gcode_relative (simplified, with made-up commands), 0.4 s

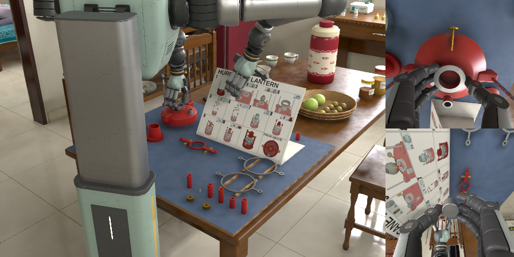R 429 -270 266, 13 35 -93, -94 35 0, 27, tips 0 -22 145, 23 20 147, 0 23 147, -23 20 147. L 617 27 101, 0 0 -100, 93 -38 0, 54, tips 0 36 145, 23 -28 146, 0 -36 147, -23 -25 146. Base. Camera -1090 -531 863, 86 25 -44, 26 -96 -3

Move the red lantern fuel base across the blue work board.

T1 G91 G1 X0.0 Y0.0 Z0.0 A0.0 B0.0 C0.0 S12.0
T2 G91 G1 X-31.8 Y-5.1 Z41.5 A0.2 B0.2 C-13.8 S38.9
